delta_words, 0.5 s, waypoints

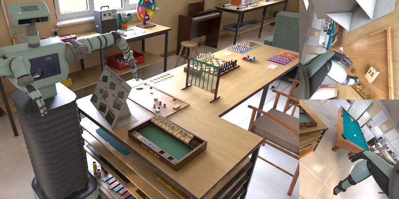R -476 591 937, 0 100 0, 68 0 -73, 81, tips 13 -10 103, 20 89 104, 5 90 105. L -89 867 1847, 40 91 6, -15 0 99, 37, tips 12 -15 105, 20 -64 105, 5 -64 106. Base. Camera 973, 1 50 87, 100 -1 0

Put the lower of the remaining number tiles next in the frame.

R right 1 down 1 near 1 tipaway 0t500500500i500500500m500500500 L left 3 down 85 away 7 ccw 1 close 1t500500500m500500500 B500500500
